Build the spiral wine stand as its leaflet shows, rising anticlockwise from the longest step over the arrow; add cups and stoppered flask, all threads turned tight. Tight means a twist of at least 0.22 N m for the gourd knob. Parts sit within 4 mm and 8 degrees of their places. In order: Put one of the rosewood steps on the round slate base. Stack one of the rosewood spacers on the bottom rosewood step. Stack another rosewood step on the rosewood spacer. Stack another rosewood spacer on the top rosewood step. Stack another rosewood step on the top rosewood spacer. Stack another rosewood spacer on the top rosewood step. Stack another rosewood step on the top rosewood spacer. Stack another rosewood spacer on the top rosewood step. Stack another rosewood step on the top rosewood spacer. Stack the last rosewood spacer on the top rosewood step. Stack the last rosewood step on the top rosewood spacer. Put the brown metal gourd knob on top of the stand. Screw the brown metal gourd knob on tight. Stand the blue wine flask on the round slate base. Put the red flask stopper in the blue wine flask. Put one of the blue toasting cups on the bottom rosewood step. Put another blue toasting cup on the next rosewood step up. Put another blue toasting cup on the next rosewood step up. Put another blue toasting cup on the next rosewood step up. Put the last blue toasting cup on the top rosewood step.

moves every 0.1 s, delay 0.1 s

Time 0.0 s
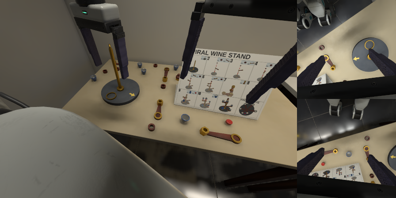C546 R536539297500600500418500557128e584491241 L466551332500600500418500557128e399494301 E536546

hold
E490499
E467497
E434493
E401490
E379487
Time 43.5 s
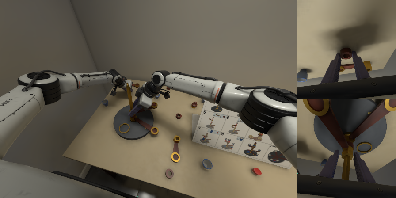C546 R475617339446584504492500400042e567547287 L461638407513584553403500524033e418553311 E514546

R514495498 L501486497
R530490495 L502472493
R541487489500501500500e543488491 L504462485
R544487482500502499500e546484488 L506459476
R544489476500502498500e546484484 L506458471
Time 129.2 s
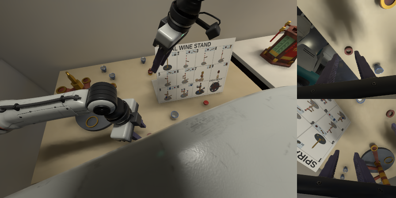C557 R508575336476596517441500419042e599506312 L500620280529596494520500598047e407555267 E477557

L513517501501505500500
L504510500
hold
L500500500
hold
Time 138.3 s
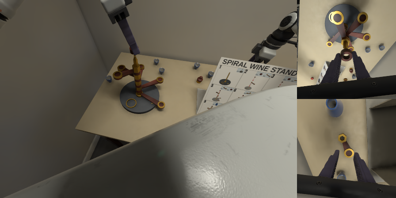C557 R642617366499600500448499414042e622533295 L487559342528596509470500595033e429520278 E477557

R513521500
R505512501
hold
hold
hold
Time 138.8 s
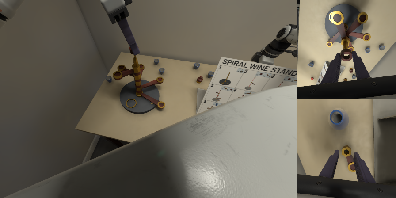C557 R645623366500600500448500415042e620534298 L487559342528596509470500595033e429520278 E477557

R499508500 L500508500
R500516500 L500515500e494506499
R500519500 L500518501
R500517501 L500519500
R500514500 L500522500
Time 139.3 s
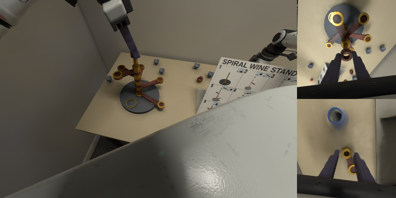C557 R645631366500600500448500415042e618537301 L487567342528596509470500595033e427524278 E477557

R500511500500499500460 L499523500
R500506500500500500460 L499519500
R500503501500500500460 L500514500500500500514
R500501501500500500461 L500507500
hold
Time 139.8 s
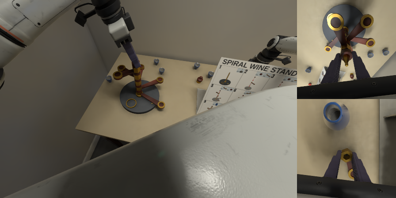C557 R645634366500600500448500414029e616539303 L487576342528596509470500595033e425529278 E477557

hold
hold
hold
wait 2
R497489500 L487495496
R492478500500499500500 L473490491
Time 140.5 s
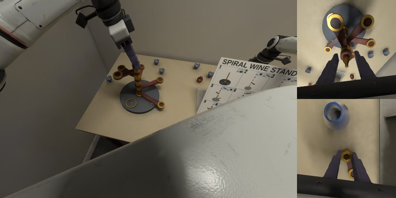C557 R645632366500600499448500414029e617538301 L485575341528596509470500595047e422529277 E477557

R478471501501497501500 L461489484
R465470502500496501500e510493489 L457491479e458499481
R458472503500495500500 L456494476500499499500e457500477
R455475502500495500500 L456497473e458503473
R452477503500495501500e502495497 L458500470499499500500e478503484
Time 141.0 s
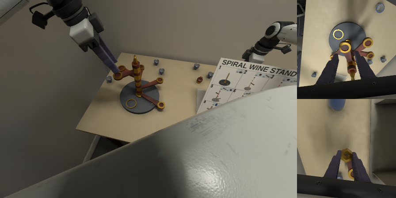C557 R624615367501600501456501410029e623533293 L460570328528595510469499595047e400529266 E477557

R452478503499495501500e499494502 L459501470e465506470
R451479504499494501500e494493507 L460503468500498500500
R451479503500494500500e493494509 L459505467499498500500
R451478504500494500500e492492511 L461504468499498500500
R452480503499494501500e489490514 L462505467
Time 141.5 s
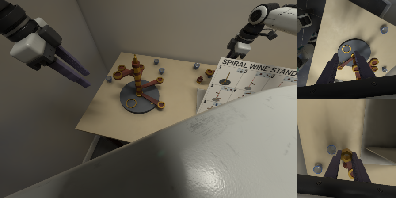C557 R600605369501600500465501406029e621530297 L440572312528595511465499594047e382533246 E477557

R452480502499494501500 L461504467499499500500
R452479502500493500500 L462504469499498500500
R451479500500492501500 L469504474
R451479498500491501500 L477503480
R453479496500489500500 L487502489
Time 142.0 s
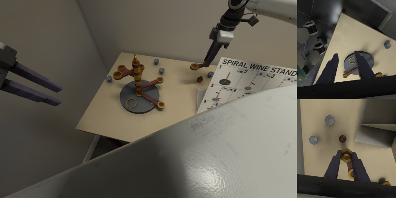C557 R573594369500600500479500402029e613525305 L422575297528595511463499593047e373536226 E477557

R453478495500488500500
R452479493500486501500e481485514 L500500500
R453479491500485501500
R454479489500484500500
R454479487500483500500
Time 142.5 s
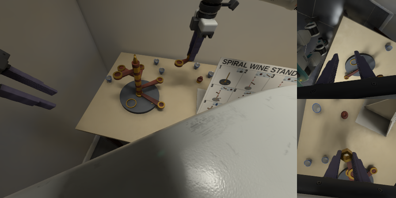C557 R547582364501600501506501400029e602517313 L421575296528596511464500593047e372536225 E477557

R456480486499483501500
R458480485499482501500e477487510
R459481485500482500500e475487510
R459481485500482500500e474487509
R459482485500482501500e473487508
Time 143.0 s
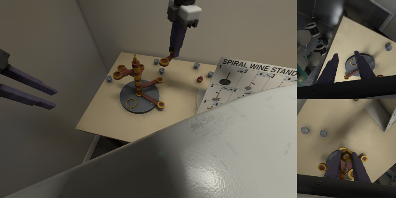C557 R523571356501600500540500408029e588511319 L421575296527596511464500593047e372536225 E477557

R459481485500482501500e472488507
R460481485500482500500e469489507
R460482485500482500500e468489505
R459483485500482501500e467488503
R460483485500483501500
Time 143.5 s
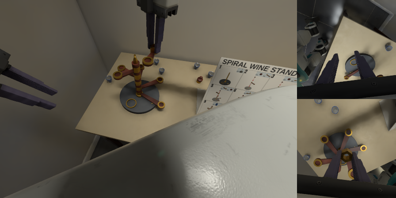C557 R498560346500600500571500430029e570504322 L421575296527596511464500593047e372536225 E477557

R463485486500484500500
R469490488500486500500
R479497493500491501500
R489502496500495501500
R496503499
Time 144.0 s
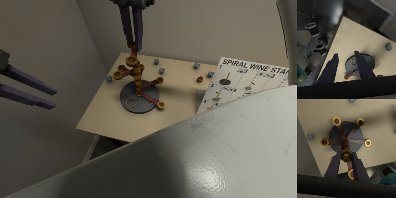C557 R486558342500600500583500445029e558502323 L421575296527596511464500593047e372536225 E477557

hold
hold
hold
R500505500
R500512500
R500515500
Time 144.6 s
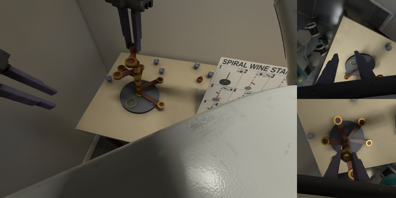C557 R486560342500600500583500444029e558504324 L421575296527596511464500593047e372536225 E477557

R500514499
R500514500e501503501
R501514500
R501513500
R500512500500500500513
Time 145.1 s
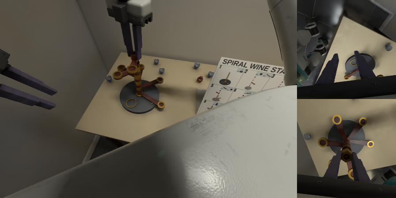C557 R486568342500600500583500444029e559507325 L421575296527596511464500593047e372536225 E477557

R500506500
hold
hold
hold
hold
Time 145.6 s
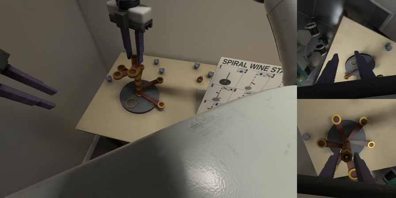C557 R486570342500600500583500444042e559507325 L421575296527596511464500593047e372536225 E477557

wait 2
R508495511
R518492523
R528494529500499500500
R536500530500498500500e524503499
R541507526500497500500e529505498
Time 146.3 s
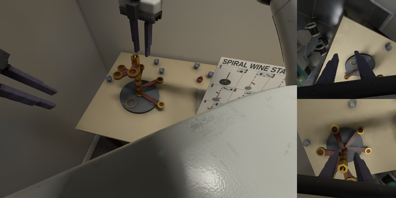C557 R497568353500600500584500446042e566509325 L421575296528596511464500593047e372536225 E477557

R544513520500496500506e533509497
R545518515500495499500e534511495
R544521513501495499500
R543523510501495500500
R544524508500495500500
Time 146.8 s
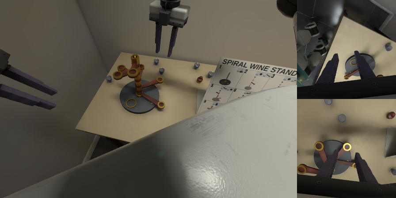C557 R524580362500600500589500454048e585515322 L421575296528596511464500593047e372536225 E477557

R544525507500495500500
R543526507500495500500e528512488
R543526507500495499500e526511487
R543525507500495499500e524513487
R543525506500495500500e523513486
